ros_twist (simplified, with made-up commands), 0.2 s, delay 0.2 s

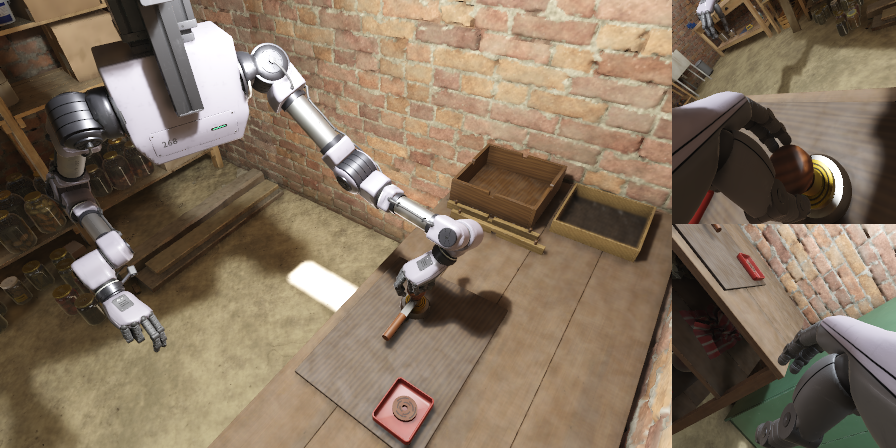R 289 -292 138, 35 -8 -93, 82 51 26, 66, tips 15 6 125, 24 87 125, 5 87 126, -11 40 66, -27 38 59. L 489 376 96, 0 -1 -100, 38 93 -1, 57, tips 15 -10 124, 24 -81 125, 5 -82 125, -11 -40 62, -27 -38 57. Base. Camera 1032 -110 982, -67 33 -66, 49 87 -8

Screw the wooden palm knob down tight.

right_twist: {linear: {x: 0.000, y: 0.000, z: 0.000}, angular: {x: 0.00, y: 0.00, z: 0.00}}
right_gripper: {position: 0.066}
right_thumb: {thumb_x: 0.000, thumb_y: 0.000, thumb_z: 0.000}
right_index: {index_x: 0.000, index_y: 0.000, index_z: 0.000}
right_middle: {middle_x: 0.000, middle_y: 0.000, middle_z: 0.000}
right_ring: {ring_x: 0.000, ring_y: 0.000, ring_z: 0.000}
right_little: {little_x: 0.000, little_y: 0.000, little_z: 0.000}
left_twist: {linear: {x: 0.000, y: -0.002, z: 0.000}, angular: {x: 0.02, y: 0.02, z: 1.90}}
left_gripper: {position: 0.055}
left_thumb: {thumb_x: 0.000, thumb_y: 0.000, thumb_z: 0.000}
left_index: {index_x: 0.000, index_y: 0.000, index_z: 0.000}
left_middle: {middle_x: 0.000, middle_y: 0.000, middle_z: 0.000}
left_ring: {ring_x: 0.001, ring_y: 0.001, ring_z: 0.006}
left_little: {little_x: 0.001, little_y: 0.000, little_z: 0.005}
cmd_vel: {linear: {x: 0.000, y: 0.000}, angular: {z: 0.00}}
